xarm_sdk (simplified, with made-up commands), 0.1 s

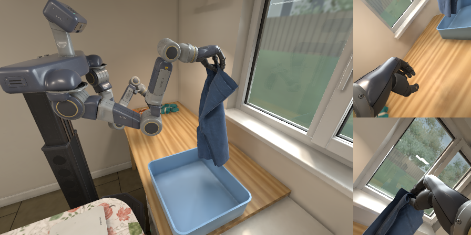R 655 -185 1411, 66 14 -74, 73 15 67, 0, tips 14 37 124, 22 51 126, 5 52 126, -13 47 122, -28 49 109. L 409 256 1042, 8 -2 -100, -96 26 -9, 25, tips 15 -27 125, 21 -67 125, 4 -67 125, -13 -67 122, -28 -70 109. Base. Camera 344 -837 1542, 18 87 -46, 98 -21 0
right.set_servo_cartesian([655.3, -185.4, 1411.0, 137.9, 0.1, 101.8])
right.set_gripper_position(0)
right.move_thumb(13.8, 37.3, 124.5)
right.move_index(21.7, 51.4, 126.0)
right.move_middle(4.6, 51.6, 126.5)
right.move_ring(-12.6, 47.3, 122.0)
right.move_little(-27.9, 49.4, 109.0)
left.set_servo_cartesian([409.4, 256.1, 1042.4, -175.1, 0.0, -105.3])
left.set_gripper_position(226)
left.move_thumb(15.2, -26.7, 124.6)
left.move_index(20.9, -67.0, 125.1)
left.move_middle(4.3, -67.4, 125.2)
left.move_ring(-12.9, -67.3, 121.8)
left.move_little(-28.0, -69.7, 109.0)
base.move(0.0, 0.0, 0.0)

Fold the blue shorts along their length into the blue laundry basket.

right.set_servo_cartesian([654.5, -184.2, 1412.1, 137.9, 0.2, 101.8])
right.move_thumb(18.5, 68.1, 110.0)
right.move_index(18.7, 31.5, 116.6)
right.move_middle(4.9, 41.6, 121.1)
right.move_ring(-12.6, 47.0, 121.8)
right.move_little(-27.8, 49.3, 109.0)
left.set_servo_cartesian([409.0, 256.9, 1042.4, -175.1, -0.1, -105.3])
left.set_gripper_position(223)
left.move_thumb(15.3, -26.6, 124.6)
left.move_index(21.2, -66.3, 125.1)
left.move_middle(4.3, -67.5, 125.2)
left.move_ring(-12.9, -67.4, 121.7)
left.move_little(-28.0, -69.8, 109.0)
base.move(-4.6, 0.9, 5.9)
